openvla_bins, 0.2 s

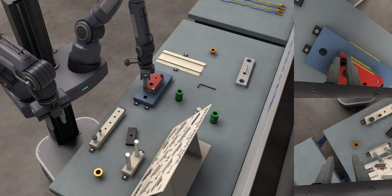R -306 85 1031, 0 67 74, 77 -48 43, 35. L -8 -76 1540, 0 68 74, -1 -74 68, 12. Base. Camera 1165, 0 -68 -74

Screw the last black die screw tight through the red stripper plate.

128 128 128 128 128 128 82 128 128 128 128 185 191 0 128 128 128
